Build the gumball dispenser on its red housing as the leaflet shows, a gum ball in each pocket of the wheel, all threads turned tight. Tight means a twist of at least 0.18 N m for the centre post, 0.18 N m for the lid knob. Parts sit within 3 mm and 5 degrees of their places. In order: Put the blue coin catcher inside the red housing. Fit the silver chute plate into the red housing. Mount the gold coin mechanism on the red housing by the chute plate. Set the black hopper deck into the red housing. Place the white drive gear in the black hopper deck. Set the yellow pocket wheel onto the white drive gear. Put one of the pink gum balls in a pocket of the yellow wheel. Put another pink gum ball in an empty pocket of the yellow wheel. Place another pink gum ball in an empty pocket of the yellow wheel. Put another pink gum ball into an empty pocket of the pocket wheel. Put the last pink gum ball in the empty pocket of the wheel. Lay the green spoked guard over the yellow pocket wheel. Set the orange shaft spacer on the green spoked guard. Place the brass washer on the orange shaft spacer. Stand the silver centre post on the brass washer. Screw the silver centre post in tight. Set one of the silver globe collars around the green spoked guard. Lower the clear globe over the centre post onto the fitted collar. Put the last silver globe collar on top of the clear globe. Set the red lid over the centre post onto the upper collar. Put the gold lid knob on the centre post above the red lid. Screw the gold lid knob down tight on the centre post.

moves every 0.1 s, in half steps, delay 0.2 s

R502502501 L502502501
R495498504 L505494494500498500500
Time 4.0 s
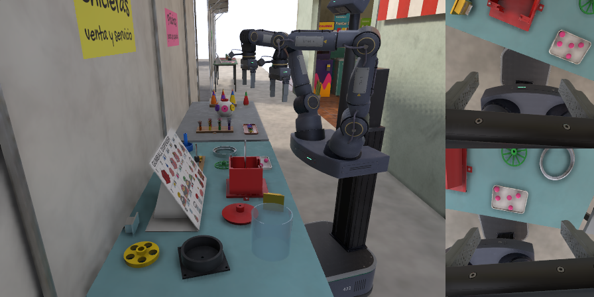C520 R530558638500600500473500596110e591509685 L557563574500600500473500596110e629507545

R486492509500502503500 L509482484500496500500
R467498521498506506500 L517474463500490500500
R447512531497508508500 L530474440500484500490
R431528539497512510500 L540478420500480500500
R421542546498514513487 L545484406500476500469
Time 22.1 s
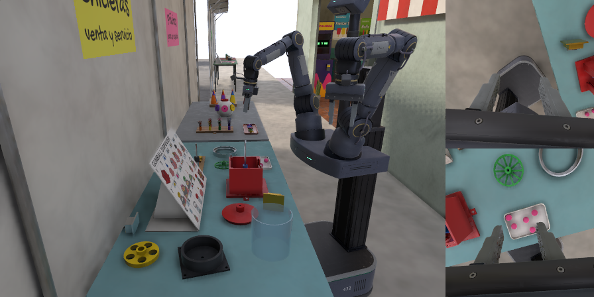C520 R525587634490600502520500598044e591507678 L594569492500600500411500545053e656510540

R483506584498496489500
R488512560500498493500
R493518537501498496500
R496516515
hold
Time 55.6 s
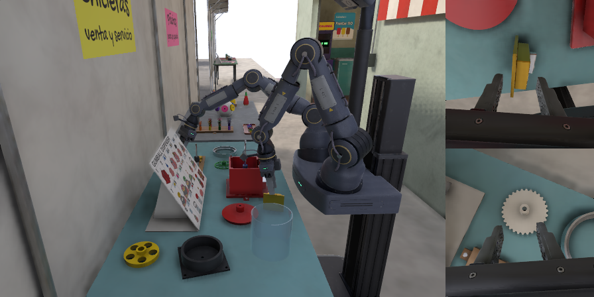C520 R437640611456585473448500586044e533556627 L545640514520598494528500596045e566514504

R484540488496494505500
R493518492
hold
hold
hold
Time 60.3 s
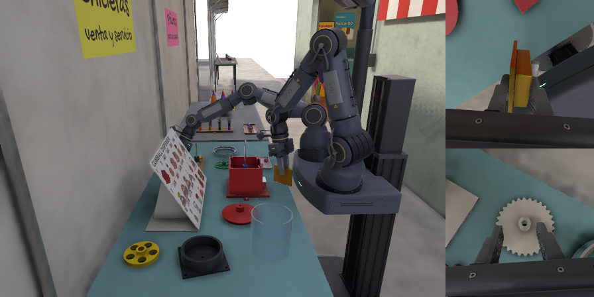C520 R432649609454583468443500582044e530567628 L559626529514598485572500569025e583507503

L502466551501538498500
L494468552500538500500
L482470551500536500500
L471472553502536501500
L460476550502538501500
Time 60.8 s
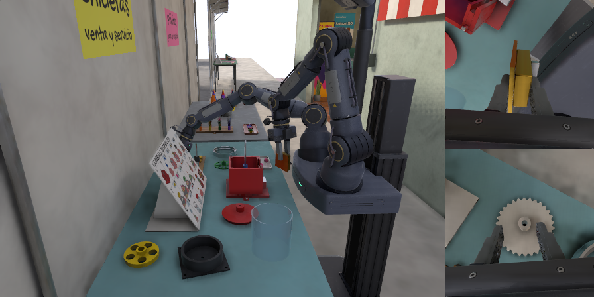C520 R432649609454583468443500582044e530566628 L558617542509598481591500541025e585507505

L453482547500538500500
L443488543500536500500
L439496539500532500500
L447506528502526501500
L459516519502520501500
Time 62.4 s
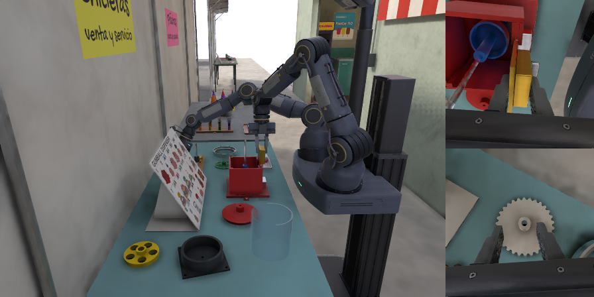C520 R432649609454583468443500582044e530566628 L538618557500598480600500499025e573514517

hold
hold
L501500498
L501502498
L501512498
L502526497
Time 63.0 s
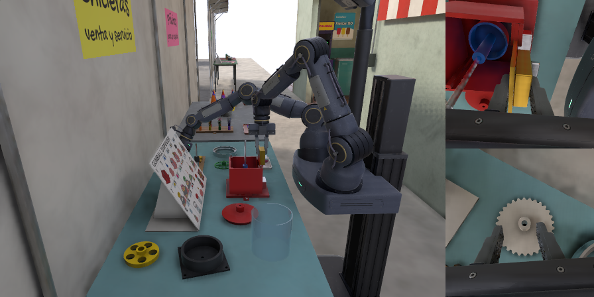C520 R432649609454583468443500582044e530566628 L538619557500598480600500499025e573514517

L502542497e494514525
L503554500
L503558500
L501552498
L501540498
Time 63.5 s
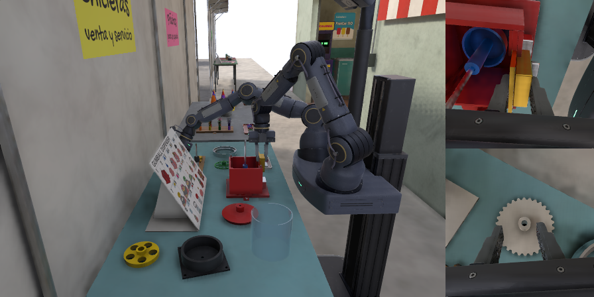C520 R432649609454583468443500582044e530566628 L539630557500598480600500499025e570518523

L503524500
L503512500
hold
hold
L501502498500500500510
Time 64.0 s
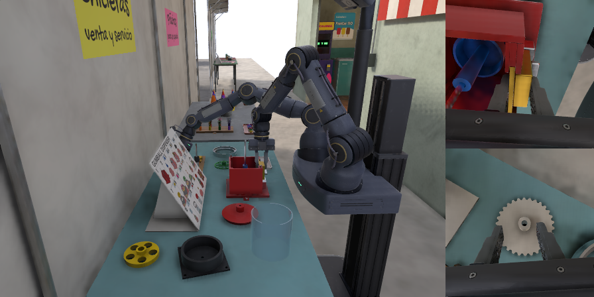C520 R432649609454583468443500582044e530566628 L539636557500598480600500499025e568520526

L501502498500500500509
hold
hold
L501492498
L501474498
L503454500
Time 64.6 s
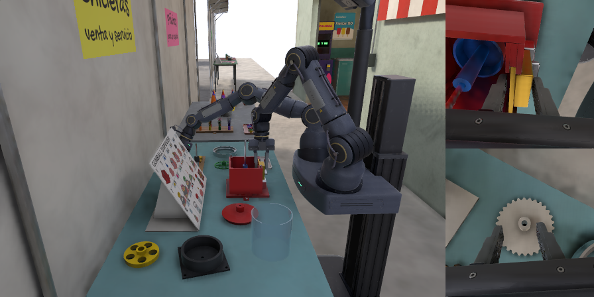C520 R432649609454583468443500582044e530566628 L539636557500598480600500499034e568520526

L503436500
L499430492
L491434478503498500500
L476446455504496501500
L462462427504492501500
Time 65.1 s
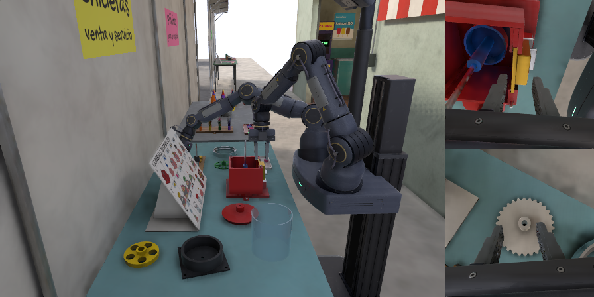C520 R432649609454583468443500582044e530566628 L538621556500598480600500499034e572514516

L452478410506492499500
L448490399507492500500
L448498402509492502500
L445502400509490502500
L447508401509490502500e492500450
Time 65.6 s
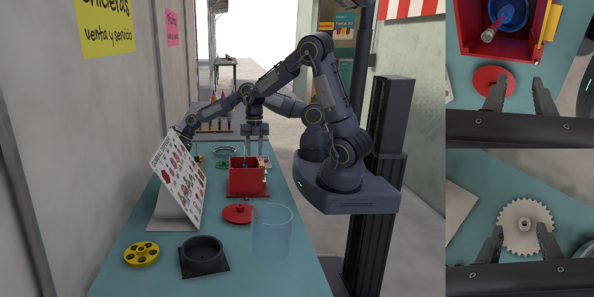C520 R432649609454583468443500582044e530566628 L526614535501599486600500506034e572510498

L445512400509488502500
L447514401509488502500
L445514402510490503500
L447518404510490503500
L447520404510488503500
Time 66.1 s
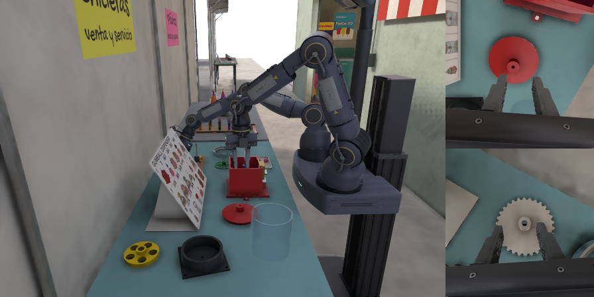C520 R432649609454583468443500582044e530566628 L511616509501600495599500516034e568512485

L447522401509488502500
L447524404509490504500
L446526405509488504500
L447526406509488504500
L447528406509490504500
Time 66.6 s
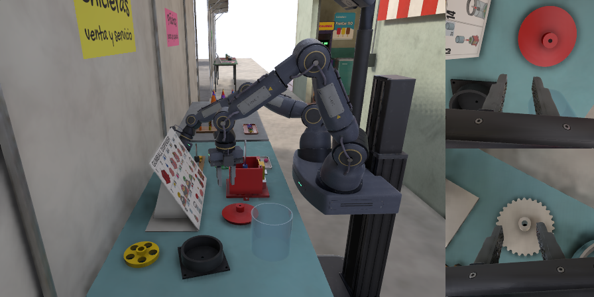C520 R432649609454583468443500582044e530566628 L497622483499600505597500526034e559518474

L445532402509490504500
L446536408508490503500
R502500501 L446538408508490503500e453558463
L448542409508490503500
L446548408506490505500
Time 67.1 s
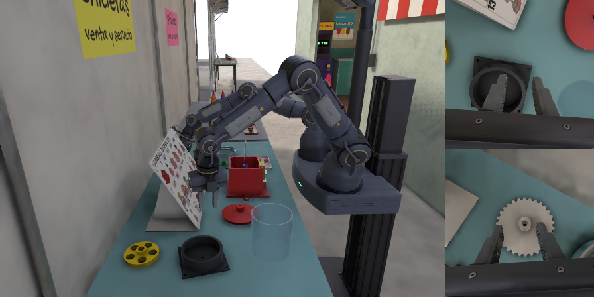C520 R432649609454583468443500582044e530566628 L482630459496599513594499535034e548531462

L452552420506492505500
L460558436505494504500
L472556457503496502500
L484548481
L495530496500498503500
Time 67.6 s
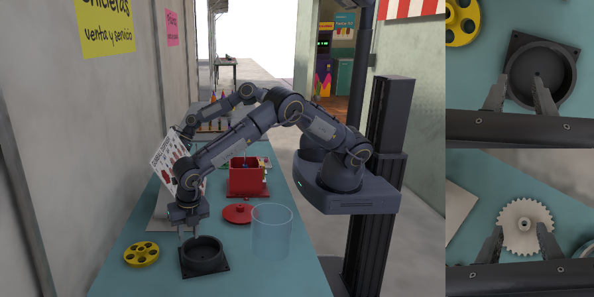C520 R432649609454583468443500582044e530566628 L469643438493598518591499541034e537551452

L499514502
hold
hold
hold
hold
hold
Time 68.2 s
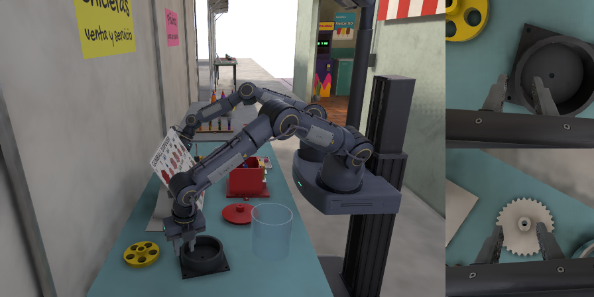C520 R432649609454583468443500582044e530566628 L468648437491598519591500542034e536553452

L502500501
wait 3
L499516502
L495532504
L496538505
L499532504
L502518501
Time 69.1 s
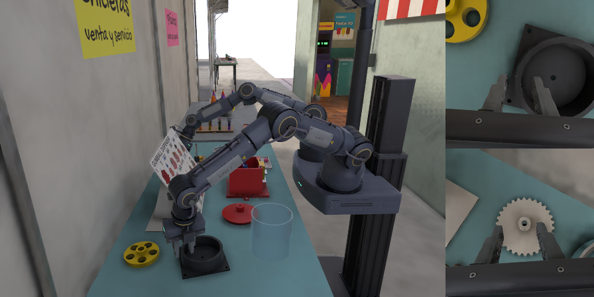C520 R432649609454583468443500582044e530566628 L467652437491598519591500542034e535557452

hold
hold
L502500501500500500466
hold
hold
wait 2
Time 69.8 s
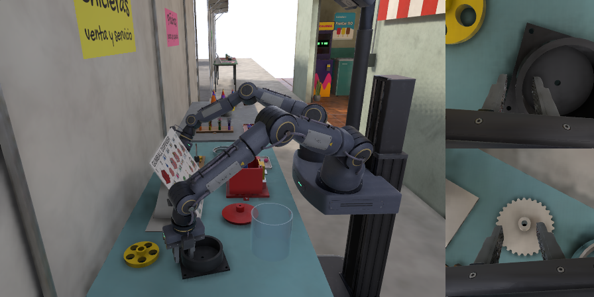C520 R432649609454583468443500582044e530566628 L467655438491598519591500542034e534558451

hold
hold
hold
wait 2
L502484501
L502462504
